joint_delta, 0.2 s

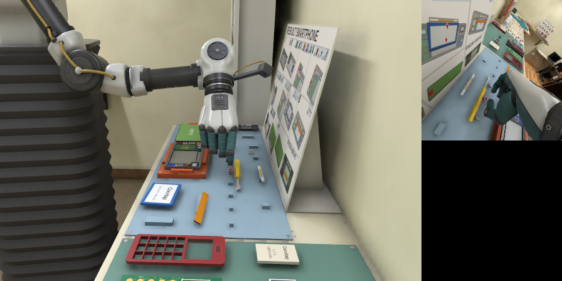R joints 26 15 69 -24 -94 93, 485 -461 855, 7 -1 -100, -17 -99 0, 7, tips 18 31 106, 18 62 107, 6 43 73, -10 40 65, -21 39 58. Torso joints 398. Base. Camera 361 -1104 1132, 12 93 -34, 99 -13 0

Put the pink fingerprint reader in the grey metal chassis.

R503497483496516508499t500501500i500500500m500500500l500500500 B500500500
